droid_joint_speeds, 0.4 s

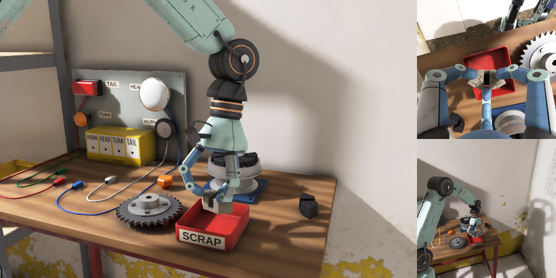R joints 30 25 102 -3 55 -93, 347 -250 79, -24 -2 -97, 41 91 -12, 35, tips 0 -27 134, 23 13 133, -21 12 133. Torso joints 194. Camera -100 -648 365, 71 65 -28, 67 -74 -1

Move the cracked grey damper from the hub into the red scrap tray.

[-0.01, 0.05, 0.01, -0.01, -0.06, 0.04, 0.86, 0.000, -0.005, 0.000, 0.007, 0.001, 0.002, -0.008, 0.005, 0.003, 0.000]
